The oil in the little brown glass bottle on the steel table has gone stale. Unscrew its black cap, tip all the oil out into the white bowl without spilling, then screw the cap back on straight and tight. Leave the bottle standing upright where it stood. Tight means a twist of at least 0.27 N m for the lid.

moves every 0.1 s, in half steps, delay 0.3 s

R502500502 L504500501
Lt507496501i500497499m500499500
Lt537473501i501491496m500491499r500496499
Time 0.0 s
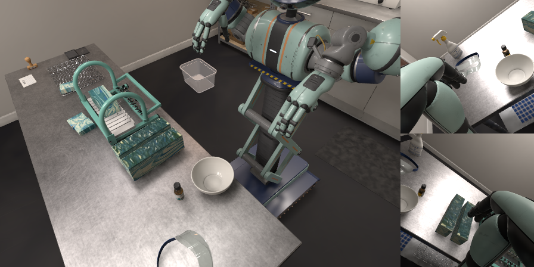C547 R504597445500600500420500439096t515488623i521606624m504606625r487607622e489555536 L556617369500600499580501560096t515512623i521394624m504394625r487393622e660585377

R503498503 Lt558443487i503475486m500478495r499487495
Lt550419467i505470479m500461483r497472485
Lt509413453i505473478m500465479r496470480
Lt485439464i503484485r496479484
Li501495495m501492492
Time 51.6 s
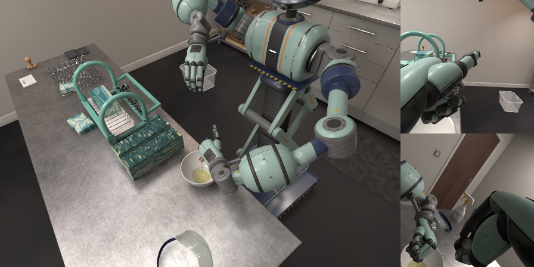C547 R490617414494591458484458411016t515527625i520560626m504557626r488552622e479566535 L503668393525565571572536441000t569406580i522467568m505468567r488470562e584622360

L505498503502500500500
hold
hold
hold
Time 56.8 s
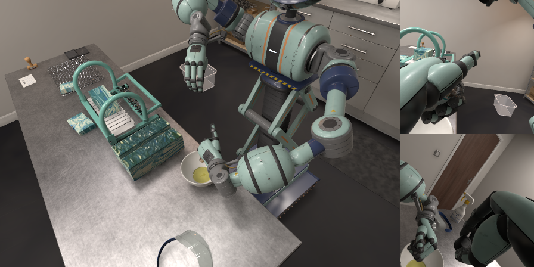C547 R490617414494591458484458411016t516528625i521560626m504557626r488552622e479566535 L503667393529561574574534443000t569406580i522467568m505468567r488470562e583622361

hold
hold
hold
hold
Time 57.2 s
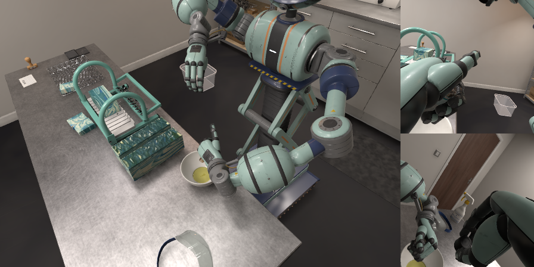C547 R490617414494591458484458411016t515528625i521560626m504557626r488552622e479566535 L503667393529561574574534443000t569406580i522467568m505468567r488470562e583622361

hold
hold
hold
hold
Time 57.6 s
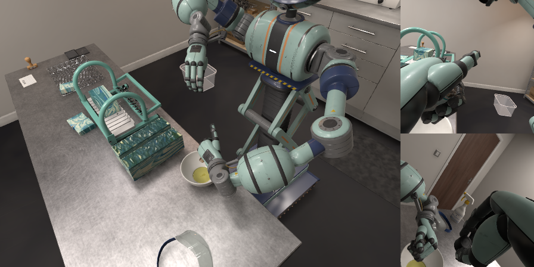C547 R490617414494591458484458411016t515528625i521560626m504557626r488552622e479566535 L503667393529561574574534443000t569406580i522467568m505468567r488470562e583622361

L505502503495500505500
L505506505489498515500
L505512505484498528500
L505518503478500538500
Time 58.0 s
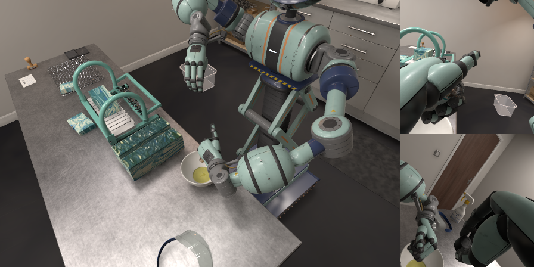C547 R490617414494591458484458411016t515528625i521560626m504557626r488552622e479566535 L503667393529562573574534442000t569406580i522467568m505468567r488470562e583622361

L502522502473500543500
L500524500472498547500
L498522498472498547500
L493518495472500547500e508512498
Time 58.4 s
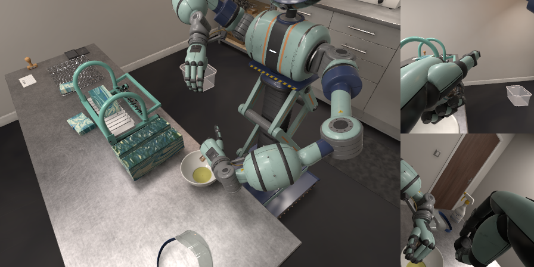C547 R490617414494591458484458411016t515528625i521560626m504557626r488552622e479566535 L503671393513576564565542437000t569406580i522467568m505468567r488470561e588622359

L488514494474500549500
L487510495476498548500
L484506493478500550500i500498498m500498498r501498499
L482500492481502551500
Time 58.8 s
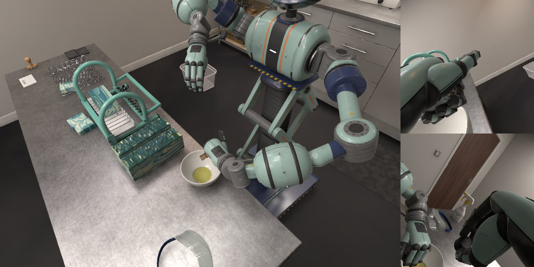C547 R490617414494591458484458411016t515528625i521560626m504557626r488552622e479566535 L499677391478587545546550426000t569406580i522467568m505468567r488470561e598624357

L479494490483502553500
L476486493483504553500m500498497r500498498
L475482491483506553500i500498497m500498498r500498499
L475478489483508551500i501497491m500496491r500498493
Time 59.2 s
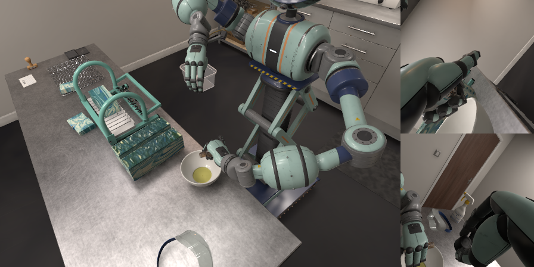C547 R490617414494591458484458411016t515528625i521560626m504557626r488552622e478566535 L493677388446577533525552418000t568406580i521466569m505468568r489470563e603631356

L477474489476512546500i500498497m500498497r500498498
L479470490470514542500m500498498
L481468496466514540500i501497492m500496491r500498494
L482468500461512537500i500498497m500498498r500498499
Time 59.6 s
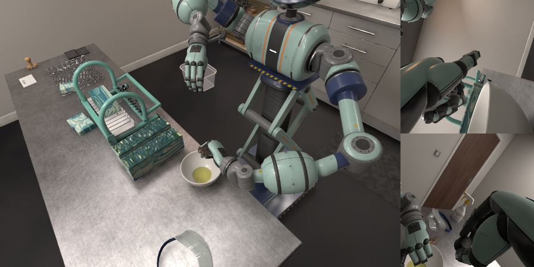C547 R490617414494591458484458411016t515528625i521560626m504557626r488552622e479566535 L487673386424558529503547412000t568406580i522466568m505467567r488470563e603637357

L482466512461512535500
R504500501 L482462522461514535500i501497492m500496491r500498493
R503506497 L483464535461514535500
R501514496 L483460545461512537500i500498498m500498498r501498499e468490505
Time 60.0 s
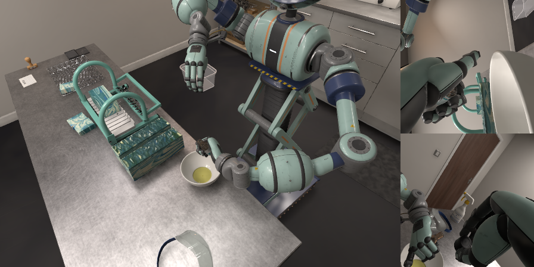C547 R490617414494591458484458411016t515528625i521560626m504557626r488552622e479566535 L481665385412540524482519403000t568406580i521466569m505467568r488469564e600638358

R500524492 L483460553465512535500i500498495m500497495r501498497e468486505
R501530487t502515496 L486462556468510530500i500498497m500498497r501498499
R501534487 L491470551474508522500m500498497r500498498
R501530487 L494476544480508519500m500498496r500498498
